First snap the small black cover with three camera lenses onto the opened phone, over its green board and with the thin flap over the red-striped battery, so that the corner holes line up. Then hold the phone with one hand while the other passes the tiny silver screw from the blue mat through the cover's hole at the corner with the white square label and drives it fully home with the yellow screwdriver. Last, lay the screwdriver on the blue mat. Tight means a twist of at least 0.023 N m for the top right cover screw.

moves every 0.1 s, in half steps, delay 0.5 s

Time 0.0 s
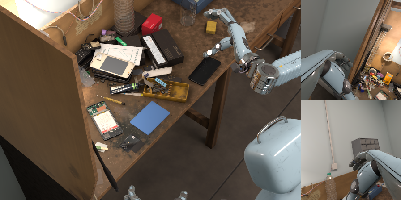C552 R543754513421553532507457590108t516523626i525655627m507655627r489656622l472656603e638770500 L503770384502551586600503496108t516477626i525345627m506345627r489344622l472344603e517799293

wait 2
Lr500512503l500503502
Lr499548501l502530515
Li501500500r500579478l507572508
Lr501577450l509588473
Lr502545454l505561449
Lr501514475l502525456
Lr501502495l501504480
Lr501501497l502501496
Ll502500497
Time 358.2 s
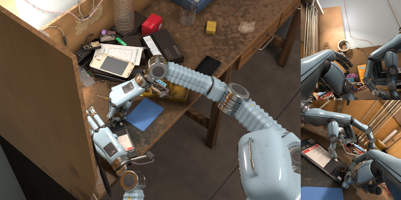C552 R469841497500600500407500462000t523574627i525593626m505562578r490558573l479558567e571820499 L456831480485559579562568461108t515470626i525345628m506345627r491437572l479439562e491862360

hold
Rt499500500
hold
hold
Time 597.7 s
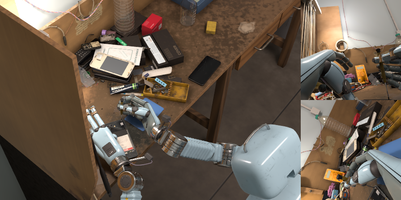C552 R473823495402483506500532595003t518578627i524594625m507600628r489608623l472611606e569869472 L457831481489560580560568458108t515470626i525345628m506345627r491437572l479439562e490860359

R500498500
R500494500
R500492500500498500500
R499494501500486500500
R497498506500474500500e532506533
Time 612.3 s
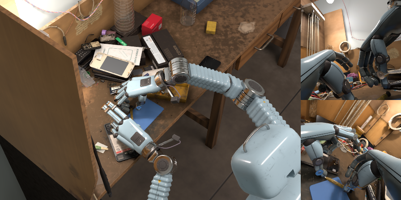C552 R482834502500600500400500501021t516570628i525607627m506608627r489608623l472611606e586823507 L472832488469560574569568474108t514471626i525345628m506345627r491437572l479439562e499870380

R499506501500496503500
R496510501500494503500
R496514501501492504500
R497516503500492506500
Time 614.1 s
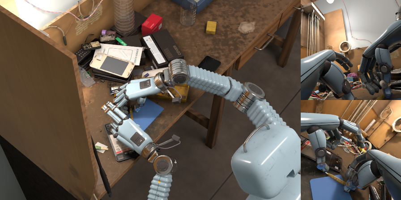C552 R480839502495600500400495492021t516570628i525607627m506608627r489608623l472611606e587828507 L472832488469560574569568474108t514471626i525345628m506345627r491437572l479439562e499870380

R500506500501500499500
R499506499
R499506499500500497500
R501506499
R501504499
R500504500
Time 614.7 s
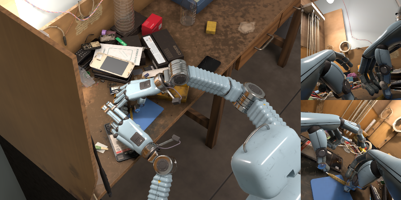C552 R480840502495600500400495492021t516570628i525607627m506608627r489608623l472611606e587828507 L472832488469560574569568474108t514471626i525345628m506345627r491437572l479439562e499870380

hold
hold
hold
Rt501507498i500497500m500497500
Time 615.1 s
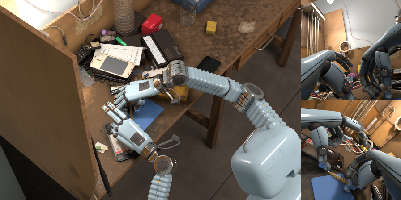C552 R480841502497600500400497492021t516570628i525607627m506608627r489608623l472611606e586829507 L472832488469560574569568474108t514471626i525345628m506345627r491437572l479439562e499870380

Rt501505499
Rt500503499
Rt500503499
Rt500502499
Rt500501500
Rt500501500
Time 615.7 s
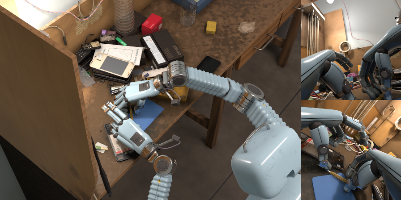C552 R480842502497600500400497492020t516571628i525607627m506608627r489608623l472611606e587829507 L472832488469560574569568474108t514471626i525345628m506345627r491437572l479439562e499870380

hold
hold
R503500500500500497500
hold
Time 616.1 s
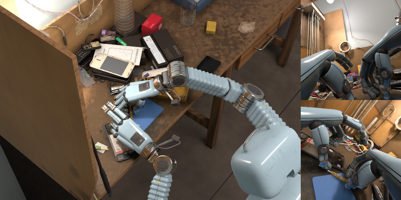C552 R480842502497600500400497492012t517577626i525604627m506605627r489608623l472611606e587829507 L472832488469560574569568474108t514471626i525345628m506345627r491437572l479439562e499870380

R500500500
R499500499501498499500
Rt501502500
hold
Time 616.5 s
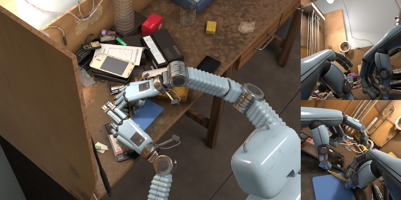C552 R480842502497600500400497492011t517577626i525604627m506605627r489608623l472611606e587829507 L472832488469560574569568474108t514471626i525345628m506345627r491437572l479439562e499870380

hold
Rt501505498
hold
hold
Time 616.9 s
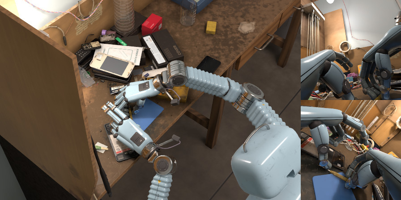C552 R481842502498600500400498492011t517578626i525604627m506605627r489608623l472611606e586828507 L472832488469560574569568474108t514471626i525345628m506345627r491437572l479439562e499870380

Rm500499501
Rt500501500m500498501
Rm500497501
Rm500496500
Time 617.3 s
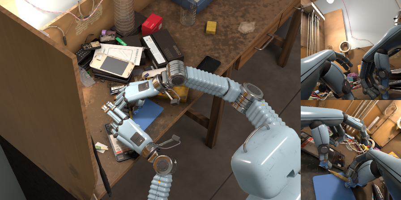C552 R480842502499600500400499491008t518580626i525604627m506605627r489608623l472611606e586828506 L472832488469560574569568474108t514471626i525345628m506345627r491437572l479439562e499870380

Rm500496499
Rt500501500i500494500m500492498
Rt500502499m500491497
Rt500502499m500491497
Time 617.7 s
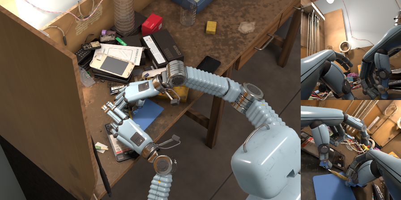C552 R480842502499600500400499491006t518582625i525604627m506605628r489609623l472611606e586828506 L472832488469560574569568474108t514471626i525345628m506345627r491437572l479439562e499870380

Rt500502499m500491496
Ri500497500
Rt500502499
hold
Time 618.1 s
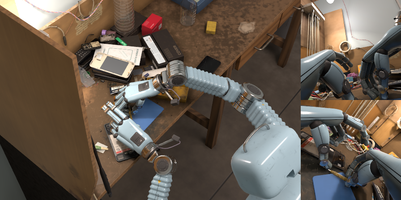C552 R480842502499600500400499491006t518581626i525603627m507603628r489609623l472611606e586828506 L472832488469560574569568474108t514471626i525345628m506345627r491437572l479439562e499870380

hold
hold
hold
Rt500506498i499496498m499497500
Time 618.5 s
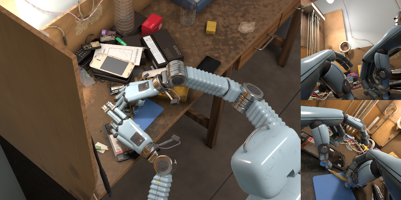C552 R480842502499600500400499491003t518578626i525599627m507598626r489609623l472611606e586828506 L472832488469560574569568474108t514471626i525345628m506345627r491437572l479439562e499870380

Ri498494497m499495500
Ri498493497m499494501
Ri498491497m499493500
Rm499493498
Rm499493496
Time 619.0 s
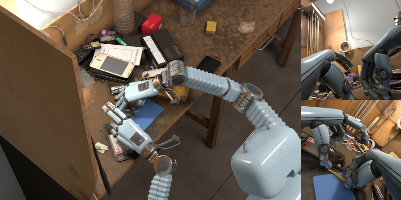C552 R480842502499600500400499491003t518577626i525597627m507597626r489609623l472611606e586828506 L472832488469560574569568474108t514471626i525345628m506345627r491437572l479439562e499870380

hold
hold
hold
hold
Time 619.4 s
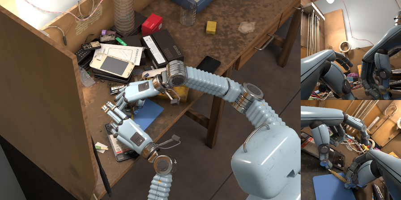C552 R480842502499600500400499491002t517577627i524594625m506595628r489609623l472611606e586828506 L472832488469560574569568474108t514470626i525345628m506345627r491437572l479439562e499870380

hold
R501500501
hold
hold
R501500501
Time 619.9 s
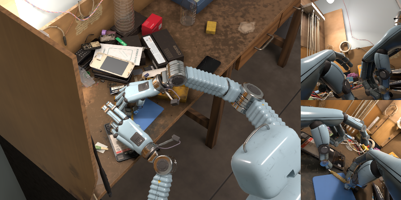C552 R480842502499600500400499491001t517576627i523593625m505594626r489609623l472611606e586828506 L472832488469560574569568474108t514470626i525345628m506345627r491437572l479439562e499870380

hold
Rt500501500i500508502m500508502
Ri499509502
Ri499509503m499509503
Rt501503499i500508501m499508502
Ri501502500m500503500
Rt500502499i502500499m500499499
Rt500499500i502496498
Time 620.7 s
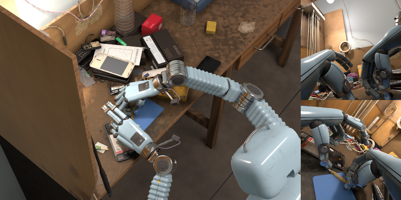C552 R481842502499600500400499491004t517576627i523596626m505597627r489609623l472611606e586828507 L472832488469560574569568474108t514470626i525345628m506345627r491437572l479439562e499870380

R501500499i501495498 L501498499
Ri500498499m500497499
Rt500500501i499500501m500498499
Rt500502500i498502502m500499500 L500500500
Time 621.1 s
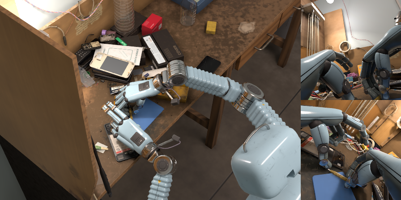C552 R481842503499600500400499491009t518579626i523604628m505605629r489609623l472611606e586828507 L472832488469560574569568474108t514471626i525345628m506345627r491437572l479439562e499870380

Ri498502502m501500500
Rt501506498
Rt500501499i500500499m501499499
Rt499496501i501499499
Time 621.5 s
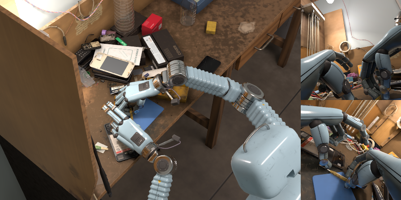C552 R481842503499600500400499491007t518578626i525600626m505602628r489609623l472611606e586828507 L472832488469560574569568474108t514471626i525345628m506345627r491437572l479439562e499870380

Rt499494501i502498498m500497498
R499500499t499494501m499497499
Ri500499500m499497499 L501502501
Rt500498500i499501501m499498500
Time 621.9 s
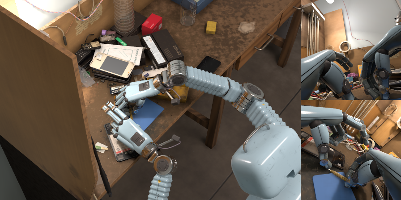C552 R481842503499600500400499491005t518581626i523602628m506603628r489609623l472611606e586828507 L472832488469560574569568474108t514471626i525345628m506345627r491437572l479439562e499870380

Rt500502500m499500501 L500502500
Rm499503502
Rm499505503 L500502500
Rt500502500m500505502
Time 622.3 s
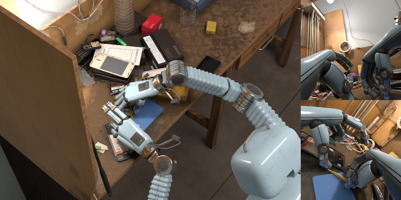C552 R480842502499600500400499491008t517577626i525601626m505601627r489609623l472611606e586828507 L472832488469560574569568474108t514471626i525345628m506345627r491437572l479439562e499870380

R500502500t501503499m501502500
Rt501503499m501499499
Rm501497498
L500504500
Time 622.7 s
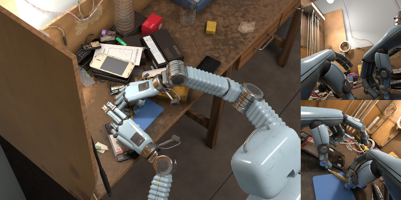C552 R481842502499600500400499491008t517577627i523601627m504601628r489609623l472611606e586828506 L472832488469560574569568474108t514470626i525345628m506345627r491437572l479439562e499870380

hold
Ri501500500 L501506501
Rm499498500
Ri500499500
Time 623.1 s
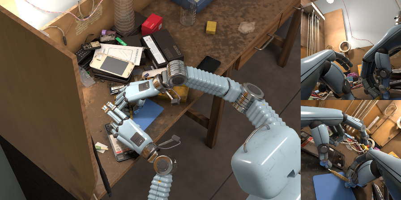C552 R481842503499600500400499491007t518579626i523602627m505604629r489609623l472611606e586828507 L472832488469560574569568474108t514470626i525345628m506345627r491437572l479439562e499870380

Ri499500500m499497499
hold
Rm501498499
hold
Rm502499499
hold
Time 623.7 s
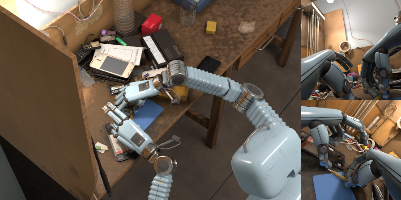C552 R481842502499600501400499491006t518579626i524602627m505602628r489609623l472611606e586828507 L472833488469560574569568474108t515469626i525345628m506345627r491437572l479439562e500870380

Rt501506499i501497501m501494499
Rm501492499
Ri501497500
Ri501497500m500492498
Ri501497499m499492497
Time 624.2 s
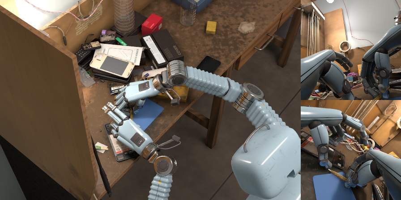C552 R481842502499600501400499491006t518579626i523602627m505601628r489609623l472611606e586828506 L472833488469560574569568474108t515469626i525345628m506345627r491437572l479439562e500870380

Ri501496499
hold
Rm498493497
Ri498497499 L500506500
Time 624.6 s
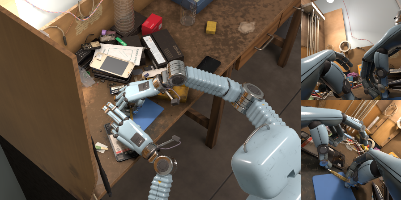C552 R481842502499600501400499491004t518580626i524600628m507600628r489609623l472611606e586828507 L472833488469560574569568474108t515469626i525345628m506345627r491437572l479439562e500870380

hold
hold
L500504503
hold
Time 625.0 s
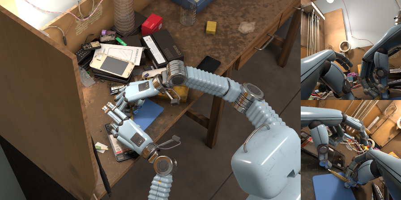C552 R481842502498600501400499491003t518579627i526598627m507599628r489609623l472611606e586828506 L472833488470560574569568474108t515469626i525345628m506345627r491437572l479439562e500870380

L500502503
R500502500500502500500 L499494501
L497486500
L497476497
L485474493501506501500
L465482484501516501500e467472451
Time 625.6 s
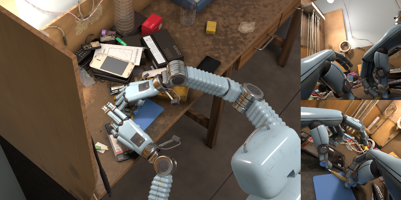C552 R481842502499600500400499491003t518579627i524598627m505599627r489609623l472611606e586828507 L472833488469560574569568474107t515469627i525345628m506345627r491437572l479439562e500871380

R500502500 L449494474500524500500
L442500469500528500500
R501502501 L447502471500526500500
L459500478501518499500
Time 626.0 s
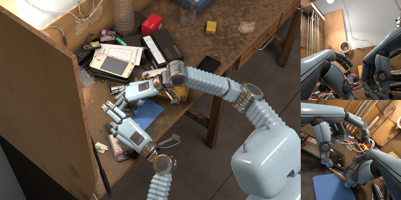C552 R481842502499600500400499492003t518579627i524598627m505597627r489609623l472611606e586828507 L472830488469560574569568474108t514471626i525345628m506345627r491437572l479439562e499869380

L476500487501510499500
R500502500
L499500499
hold
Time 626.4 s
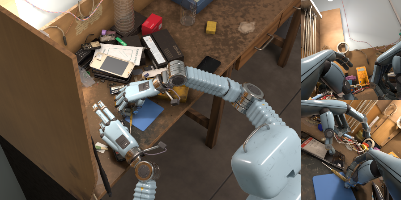C552 R481842502499600500400499492003t518579627i524598627m505597627r489609623l472611606e586828507 L462828484481560578563568463108t514471626i525345628m506345627r491437572l479439562e491862367

hold
hold
R500500500
hold
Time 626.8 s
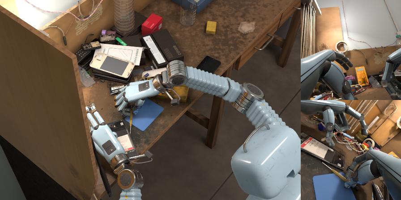C552 R481842502499600500400499492003t518579627i524598627m505597627r489609623l472611606e586828507 L457828481489560580560568458108t514471626i525345628m506345627r491437572l479439562e489858359

R500498500500500500500
R500496500
hold
R503494500
R503494500 L500498500
R500492500
R500490500
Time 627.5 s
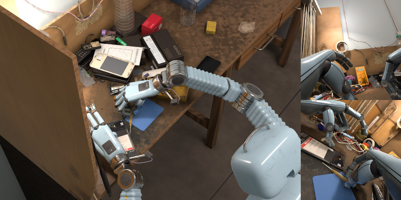C552 R481842502499600500400499492003t518579627i524598627m505597627r489609623l472611606e586828506 L457829481489560580560568458108t514471626i525345628m506345627r491437572l479439562e489858359

R501486499
R501482499
R500480500
R500480500
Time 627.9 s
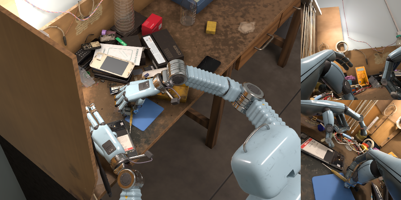C552 R481841502499600500400499492003t518579627i524598627m505597627r489609623l472611606e586828507 L457828481489559580560568458108t514471626i525345628m506345627r491437572l479439562e489858359

R500484500
R500488500
hold
hold
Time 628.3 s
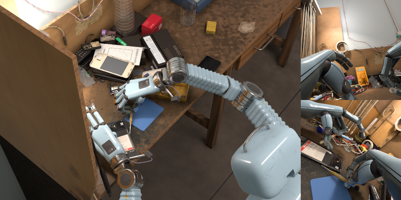C552 R481838502499600500400499492002t518579627i524598627m505597627r489609623l472611606e585826506 L457828481489560580560568458108t514471626i525345628m506345627r491437572l479439562e489858359

hold
R500494497506496503500 L501502499
R496486496511490506500 L501504499
R492480494518484510500 L500508500
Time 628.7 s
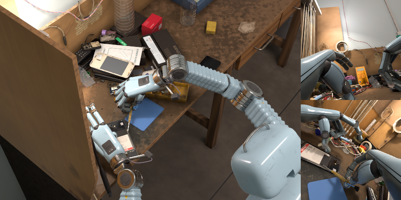C552 R481835503499600500400499492002t519579627i524598627m505596626r489609623l472611606e584824506 L457828481489560580560568458108t514471626i525345628m506345627r491437572l479439562e489858359

R490476493521480513500 L500512500
R490476493522478514500 L501512499
R490476493524478513500 L501510499
R492476494525478515500 L500506500
